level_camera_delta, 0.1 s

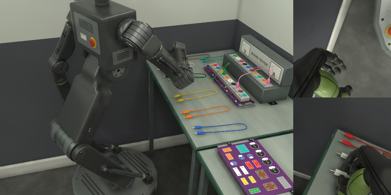R 78 871 1599, -28 96 -5, -17 0 98, 1, tips 18 35 106, 19 56 108, 7 44 64, -10 41 57, -21 40 52. L -523 1230 1412, -33 65 -68, 6 -71 -70, 36, tips 15 -21 124, 21 -72 126, 4 -73 125, -12 -73 122, -27 -75 109. Base. Camera 1668, 0 55 83, 100 1 0

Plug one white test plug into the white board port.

R506483496499500498499t501507496i501492496m500501498r499501499l500501499 L500500500500500500501t500500500i500500500m500499500r500500500l500499500
